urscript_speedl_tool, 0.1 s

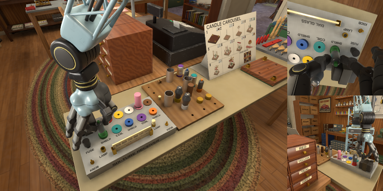R -172 442 336, -3 100 -2, -77 -4 -64, 20, tips 0 -22 174, 30 99 175, 0 21 177, -30 99 175. Camera 560, -2 68 73, 100 3 0

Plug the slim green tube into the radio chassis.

speedl(in_tool([0.000, 0.000, 0.000, 0.00, 0.00, 0.00]), a=5)
rq_move(223)
set_thumb([0.000, 0.000, 0.000])
set_index([0.000, 0.000, 0.000])
set_middle([0.000, 0.017, -0.006])
set_ring([0.000, 0.000, 0.000])
